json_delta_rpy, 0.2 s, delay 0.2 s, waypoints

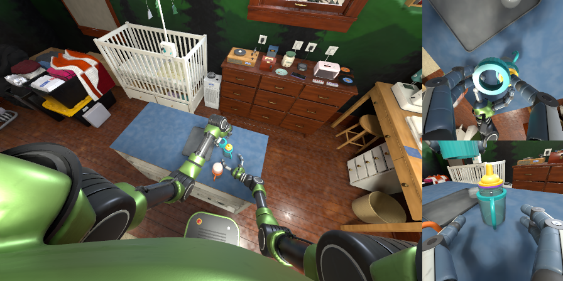R 543 -41 60, 87 46 -17, 46 -89 0, 97, tips 0 -57 146, 12 56 147, -12 56 147. L 594 37 173, -6 6 -100, 74 -67 -9, 56, tips 0 36 145, 12 -37 147, -12 -38 146. Base. Camera 102 13 944, 53 10 -84, 19 -98 0

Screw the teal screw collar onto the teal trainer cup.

{"right": {"position": {"x": 0.6, "y": 0.1, "z": 0.8}, "rotation": {"roll": -0.2, "pitch": 0.4, "yaw": -0.3}, "thumb": {"thumb_x": 0.0, "thumb_y": -0.3, "thumb_z": 0.0}, "index": {"index_x": 0.0, "index_y": 1.1, "index_z": -0.2}, "middle": {"middle_x": 0.0, "middle_y": 1.1, "middle_z": -0.2}}, "left": {"position": {"x": 9.2, "y": -47.3, "z": -6.8}, "rotation": {"roll": -0.4, "pitch": 0.0, "yaw": 2.9}, "grip": 0.33, "thumb": {"thumb_x": 0.0, "thumb_y": -21.5, "thumb_z": -4.9}, "index": {"index_x": 0.0, "index_y": 18.6, "index_z": -3.0}, "middle": {"middle_x": 0.0, "middle_y": 19.6, "middle_z": -3.1}}, "base": {"forward": -0.4, "left": -0.1, "turn_left": 0.0}}
